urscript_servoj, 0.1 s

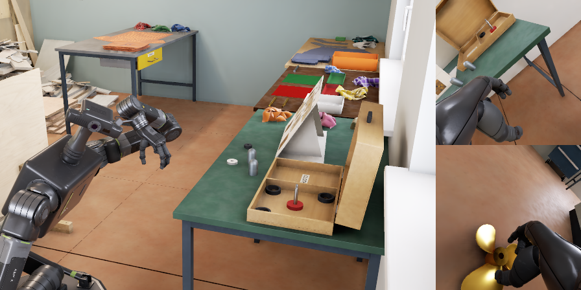R joints 18 35 -64 62 -18 -59 163, 184 -399 73, 0 0 -100, 15 -99 0, 40, tips 15 9 124, 15 84 125, 6 43 74, -10 40 66, -21 39 59. L joints 132 47 -42 137 99 -116 77, 419 165 845, 0 0 -100, -98 18 0, 65, tips 15 -7 125, 24 -86 126, 6 -87 125, -10 -40 66, -21 -39 59. Torso joints 5. Base. Camera 988 -1403 1556, -19 91 -36, 98 21 2
servoj([0.3160, 0.6079, -1.1114, 1.0814, -0.3070, -1.0352, 2.8428]) # right
rq_move(149) # right
set_thumb([0.015, 0.009, 0.124]) # right
set_index([0.015, 0.084, 0.125]) # right
set_middle([0.006, 0.043, 0.074]) # right
set_ring([-0.010, 0.040, 0.066]) # right
set_little([-0.021, 0.039, 0.059]) # right
servoj([2.2992, 0.8137, -0.7330, 2.3835, 1.7320, -2.0167, 1.3425]) # left
rq_move(83) # left
set_thumb([0.015, -0.007, 0.125]) # left
set_index([0.024, -0.086, 0.126]) # left
set_middle([0.006, -0.087, 0.125]) # left
set_ring([-0.010, -0.040, 0.066]) # left
set_little([-0.021, -0.039, 0.059]) # left
set_torso([0.005])
set_base([0.000, 0.000, 0.0000])

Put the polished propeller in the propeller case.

servoj([0.3171, 0.6033, -1.1108, 1.0736, -0.3101, -1.0326, 2.8500]) # right
rq_move(150) # right
set_ring([-0.010, 0.040, 0.067]) # right
set_thumb([0.015, -0.008, 0.124]) # left
set_middle([0.006, -0.087, 0.126]) # left
set_base([0.000, 0.000, 0.0002])
